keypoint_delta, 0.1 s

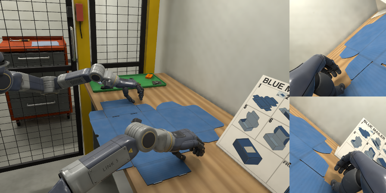R 168 450 566, 39 89 22, 77 -45 46, 25, tips 15 30 123, 21 69 125, 4 69 126, -12 70 122, -28 72 109. L -18 449 977, 42 90 9, -89 43 -18, 25, tips 15 -29 124, 21 -69 126, 4 -69 125, -12 -69 122, -28 -71 109. Base. Camera 1321, 2 40 91, 100 -6 0

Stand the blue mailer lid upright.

R483501488478507491490504511t499489502i500499500m500500500r500500500l500500500 L483501491480505493500502490t500510501m500500500r500500500l500500500 B500500500
